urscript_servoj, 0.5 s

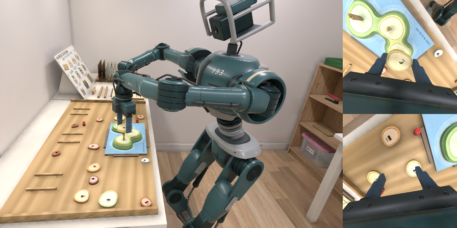R joints 105 83 -115 118 -93 80 -117, 360 -385 74, 0 0 -100, 48 88 0, 75. L joints 95 -3 -99 77 97 -83 -84, 431 -98 106, 0 0 -100, -28 96 0, 62. Torso joints 394. Base. Camera 618 745 574, -39 -82 -42, -92 39 9
servoj([1.8309, 1.4526, -2.0099, 2.0546, -1.6278, 1.3973, -2.0459]) # right
rq_move(81) # right
servoj([1.6515, -0.0595, -1.7205, 1.3415, 1.6869, -1.4434, -1.4717]) # left
rq_move(112) # left
set_torso([0.394])
set_base([0.000, 0.000, 0.0000])

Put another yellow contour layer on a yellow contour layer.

servoj([1.7475, 1.6107, -2.0131, 1.8890, -1.6647, 1.3167, -1.9615]) # right
servoj([1.6506, -0.0577, -1.7199, 1.3428, 1.6858, -1.4413, -1.4702]) # left
rq_move(138) # left
set_base([0.000, 0.000, 0.0001])
